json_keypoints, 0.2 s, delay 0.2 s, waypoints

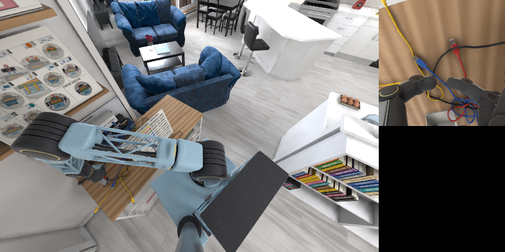R 545 501 896, 2 -5 -100, 100 -6 2, 18, tips 0 -22 157, 30 125 157, 0 20 160, -30 118 163. Base. Camera -8 159 1898, 41 -35 -84, -65 -76 0
{"arm": {"points": [543.1, 507.2, 1015.8, 526.1, 501.7, 895.6, 564.5, 499.5, 896.5], "thumb": [0.0, -22.2, 157.4], "index": [30.3, 124.6, 156.5], "middle": [0.0, 19.6, 160.0], "ring": [-30.3, 118.3, 162.5]}, "base": [0.0, 0.0, 0.000]}

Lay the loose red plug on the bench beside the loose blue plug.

{"arm": {"points": [572.7, 539.3, 997.1, 562.7, 530.4, 876.3, 600.5, 524.5, 879.8], "thumb": [0.0, -22.2, 157.5], "index": [30.3, 125.2, 156.0], "middle": [0.0, 19.0, 160.0], "ring": [-30.3, 120.8, 160.0]}}
